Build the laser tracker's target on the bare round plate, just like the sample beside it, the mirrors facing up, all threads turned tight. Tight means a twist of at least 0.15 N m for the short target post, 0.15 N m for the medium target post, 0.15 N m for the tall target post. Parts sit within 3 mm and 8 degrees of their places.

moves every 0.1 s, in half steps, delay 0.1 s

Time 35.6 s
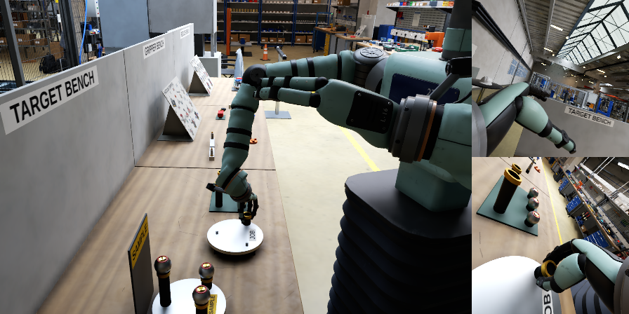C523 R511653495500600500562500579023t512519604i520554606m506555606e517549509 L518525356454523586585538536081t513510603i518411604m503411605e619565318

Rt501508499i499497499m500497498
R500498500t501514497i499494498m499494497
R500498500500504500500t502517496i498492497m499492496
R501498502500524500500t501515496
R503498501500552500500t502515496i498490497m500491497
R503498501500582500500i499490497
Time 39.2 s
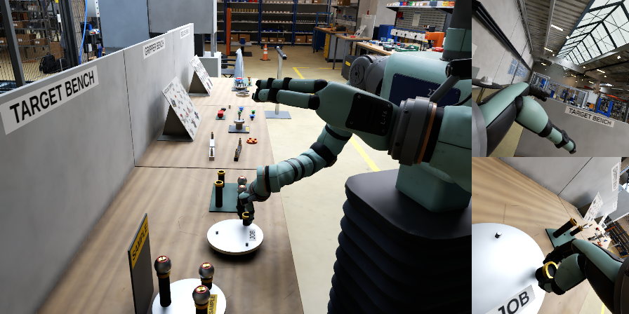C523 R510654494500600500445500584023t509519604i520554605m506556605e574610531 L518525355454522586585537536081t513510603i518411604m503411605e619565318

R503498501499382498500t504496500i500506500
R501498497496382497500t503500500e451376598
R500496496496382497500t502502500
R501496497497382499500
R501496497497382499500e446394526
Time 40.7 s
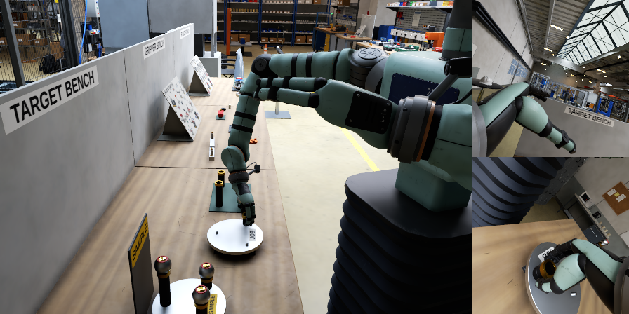C523 R511654493499600499538499408032t512517604i520561605m506562605e524545536 L518525356454523586585538536081t513510603i518411604m503411605e619565318

R502498503502382499500e480530438
R501500502503382501500e479522429
R499494498503382501500e482508426
R502496499503380501500e485508431
R502498499503380501500
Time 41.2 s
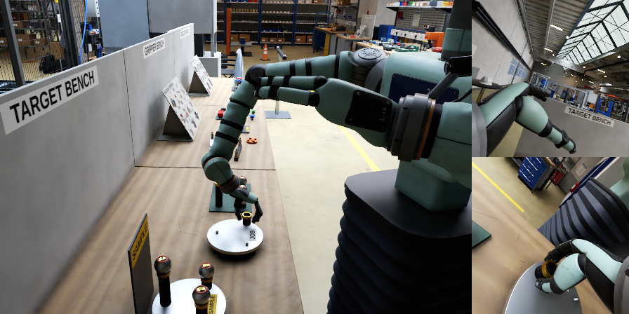C523 R511654495500600499600500494032t512517604i520561605m506562605e519550520 L518525356454523586585538536081t513510603i518411604m503411605e619565318

R500498500503386501500t500503500i500497500m500496500e491494443
R500496500502410499500t500505500i500495500m500495500e497498470
R500496500500436500500m500495500
R500498500501466502500t500504500i500495500m500495500
Rt500504500i500495500m500495500
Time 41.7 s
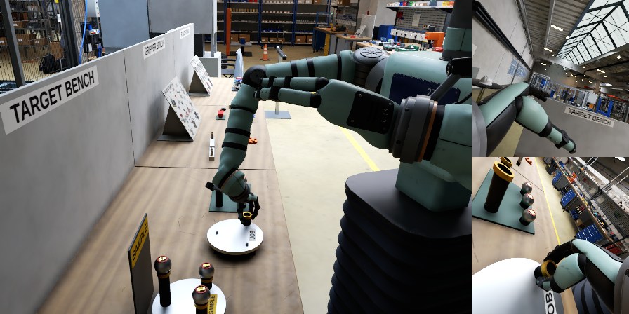C523 R511654495500600500565500576025t512520604i520557605m506558605e517549509 L518525356454523586585538536081t513510603i518411604m503411605e619565318

R501498502500498500500t500499500i500495500m500495500
Rt500501500i500499500m500499500
Rt501507498i499498499m500497498
R500498500500506500500t501514496i499495498m499494497
R500498500500528500500t502517495i499493497m499492496
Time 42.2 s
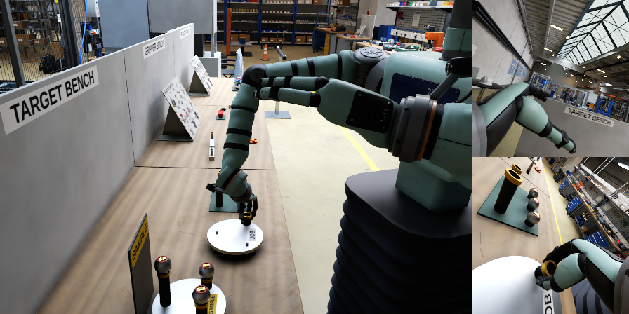C523 R511654495500600500561500579021t512521604i520554605m506555606e517549508 L518525356454523586585538536081t513510603i518411604m503411605e619565318

R501498502500554500500i499493498
R503498501500584500500i499492498m500491497
R503496501498606501500
R504496503498616501500m500492497
R503498501500618500500
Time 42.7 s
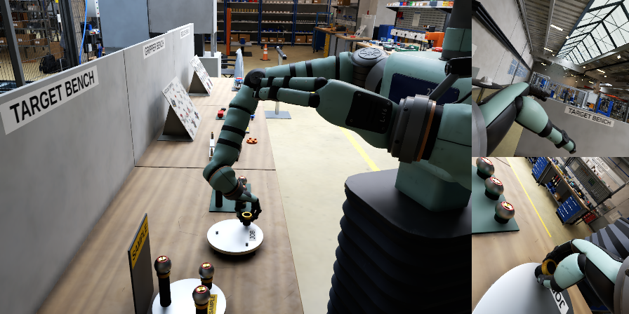C523 R511654494500600500596500528018t513523604i521554605m505554605e519553518 L518525356454523586585538536081t513510603i518411604m503411605e619565318

R503498501500616500500
R503498501498616501500
R502498499498616501500
R502498499498616501500
R500498500498618501500
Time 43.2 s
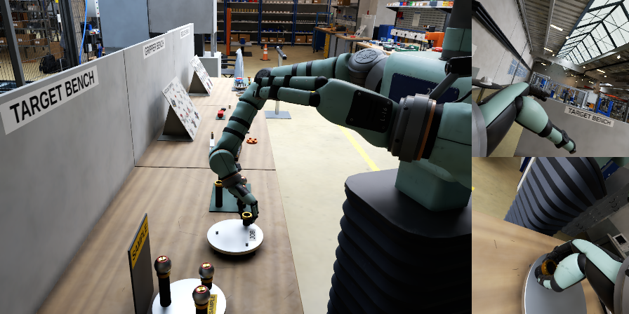C523 R511654494501600501567500426018t513523604i521553605m505554605e528556541 L518525356454523586585538536081t513510603i518411604m503411605e619565318

R500496500499618503500
R502496499499616503500
R501498497498616501500
R499496498498618501500
R499496498499618503500
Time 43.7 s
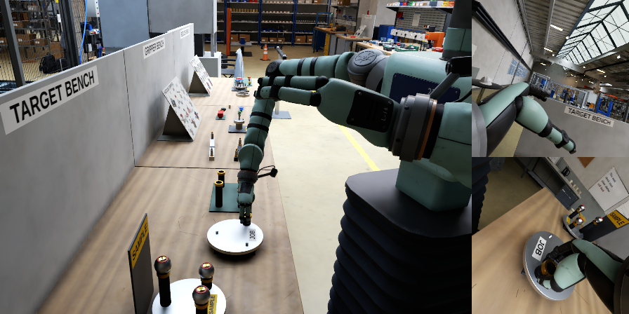C523 R511654494501600500473501404018t513523604i521553605m505553605e537551553 L518525356454523586585538536081t513510603i518411604m503411605e619565318

R500498500501616502500t501517495m500495498
R500496500501616502500
R500498500503616501500e496560477
R500498500503616501500
R500496500501616502500
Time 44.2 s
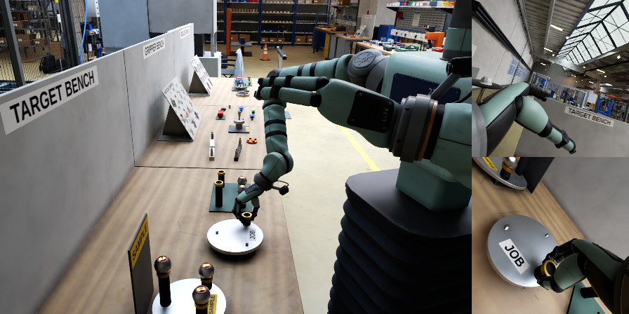C523 R511654494501600499400501495018t512522604i521552605m506552604e537560551 L518525356454523586585538536081t513510603i518411604m503411605e619565318

R500496500501610502500e520592466
R501498497503588501500e548608476
R501496493501566502500e592636476
R500496496501558502500e630658453
R500496500501558502500t504511498i499496499m500494498e637650413
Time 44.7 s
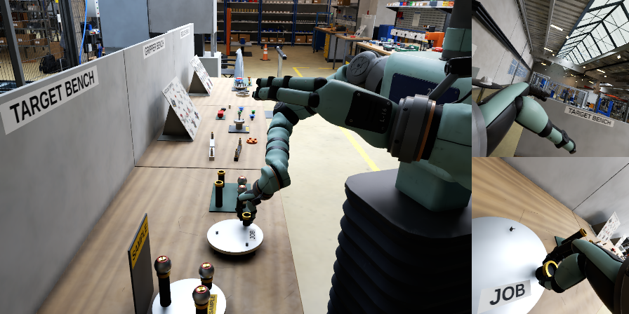C523 R511654494500600499435501576018t509523604i520552605m506555605e548587544 L518525356454523586585538536081t513510603i518411604m503411605e619565318

R501496502502560504500t502503500i500499500m500497500e619618380
R502498504504548503500t500499500i500501500m500499500e585576385
R504500503503504501500t500499500i500502500m500501500e543528458
R504498503503456501500t500498499i500502499m500502499e516494537
R501496502501416502500t500497500i500502500m500502500e492462601
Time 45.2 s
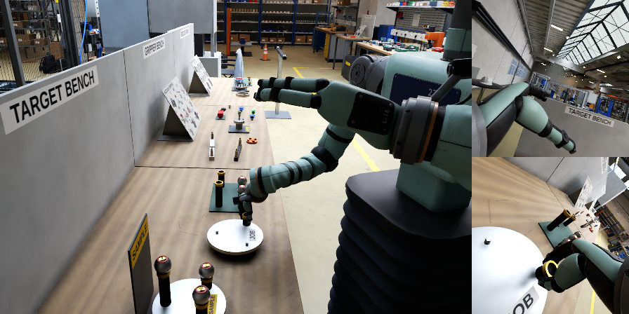C523 R511654494501600499469501595021t510521604i521553605m506556606e574613522 L518526355454522586585537536081t513510603i518411604m503411605e619565318

R501498502499392503500t500495500i500507500m500505499
R504498503498384501500t502496501
R503496501499382498500t502498500m500503500
R502496499499382498500i499502500e453378592
R501496497497382499500t501500500
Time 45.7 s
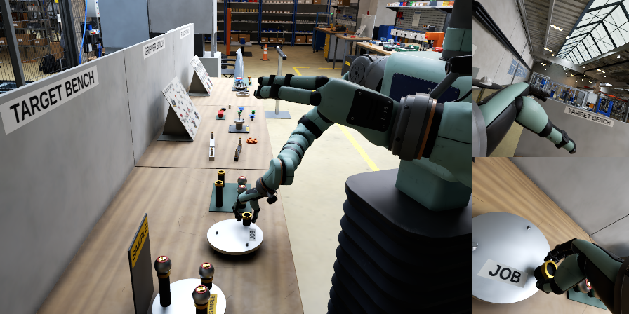C523 R511654495500600501404499528032t511516604i521561605m506561605e565593553 L518525356454523586585538536081t513510603i518411604m503411605e619565318

R502496499496380497500t501500500
R504496500496384497500e443394520
R503494501497398499500
R501494502497410499500
R502494499496414497500
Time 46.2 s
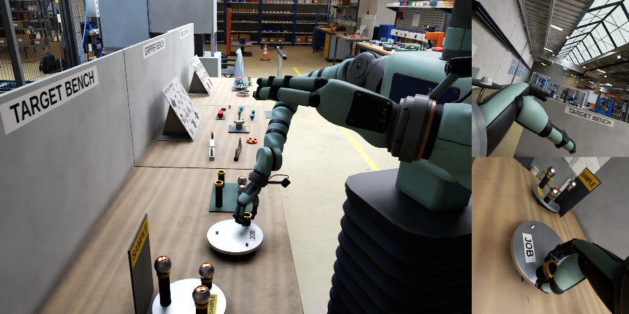C523 R511655494500600501430501429032t512517604i520561605m506561605e551565562 L518525356454523586585538536081t513510603i518411604m503411605e619565318

R499494498497418499500
R496492502500420500500e408432407
R497492504502412499500
R501494502502396499500e439480406
R501494502502384499500e460502424
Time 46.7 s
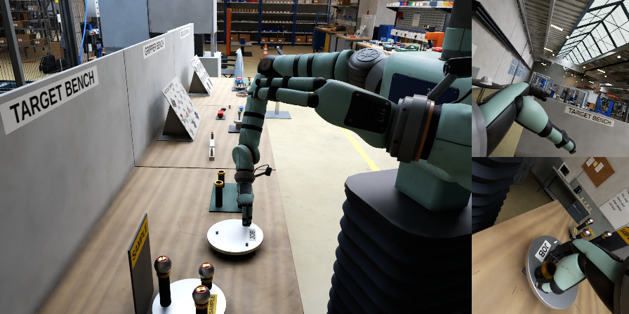C523 R511654494499600499494499400032t512517604i520561605m506561605e528546543 L518525356454523586585537536081t513510603i518411604m503411605e619565318

R504496503503382498500e473524439
R502498503504382500500e477526437
R501502502503382501500e476526428
R500496500503382501500e478512423
R499496498503382501500e483508427
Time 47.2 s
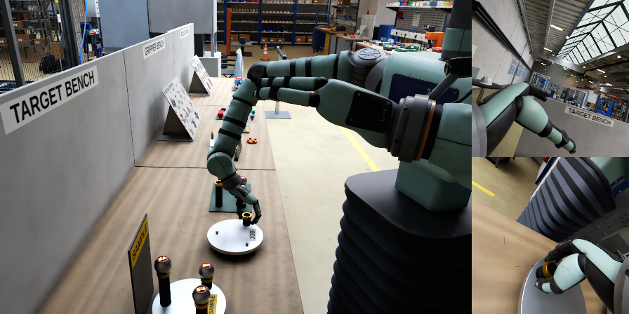C523 R512654495500600499586500448032t512517604i520561605m506561605e521550526 L518525356454523586585538536081t513510603i518411604m503411605e619565318

R501496497503382501500e487506434
R501496497503382501500e490498441
R500496500501392502500t500505500i500496500m500495500e492496452
R499498498500416500500
R501498497500444500500i500496500m500495500e497498479
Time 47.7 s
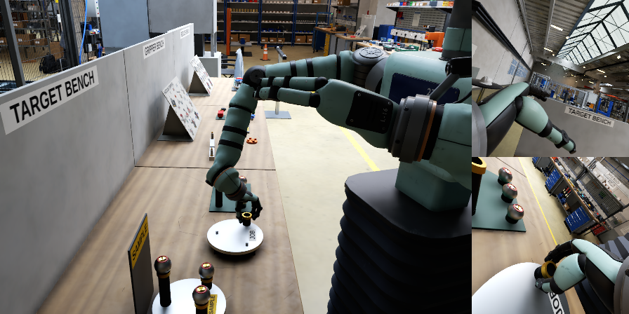C523 R511654495500600500580500561031t512517604i520561605m506561605e517550511 L518525356454523586585538536081t513510603i518411604m503411605e619565318

R500498500501474502500t500499500i500496500m500495500
R501498502i500496500m500495500
Ri500496500m500495500
Ri500496500m500500499
Ri500496500
